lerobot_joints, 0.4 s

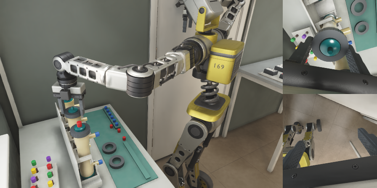R joints 9 120 25 122 -50 100 -148, 275 -319 1226, 3 -7 -100, 13 -99 7, 110. L joints 80 93 -76 85 -90 94 111, 339 580 1035, 1 0 -100, -88 -48 -1, 68. Torso joints 465. Base. Camera -291 1003 1503, 50 -72 -48, -82 -58 1
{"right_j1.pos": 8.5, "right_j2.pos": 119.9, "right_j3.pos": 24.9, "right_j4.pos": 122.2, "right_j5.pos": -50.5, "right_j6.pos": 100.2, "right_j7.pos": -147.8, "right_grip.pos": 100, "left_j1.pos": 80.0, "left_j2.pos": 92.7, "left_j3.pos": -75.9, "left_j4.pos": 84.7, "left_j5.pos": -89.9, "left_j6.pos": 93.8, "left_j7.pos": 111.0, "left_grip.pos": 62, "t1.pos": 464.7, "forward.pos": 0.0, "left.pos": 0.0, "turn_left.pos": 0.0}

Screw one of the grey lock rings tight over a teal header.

{"right_j1.pos": 8.4, "right_j2.pos": 120.1, "right_j3.pos": 25.0, "right_j4.pos": 122.2, "right_j5.pos": -50.4, "right_j6.pos": 100.2, "right_j7.pos": -147.7, "right_grip.pos": 100, "left_j1.pos": 77.2, "left_j2.pos": 92.7, "left_j3.pos": -73.8, "left_j4.pos": 84.6, "left_j5.pos": -89.9, "left_j6.pos": 93.2, "left_j7.pos": 56.7, "left_grip.pos": 50, "t1.pos": 464.5, "forward.pos": -0.1, "left.pos": 0.0, "turn_left.pos": 0.0}
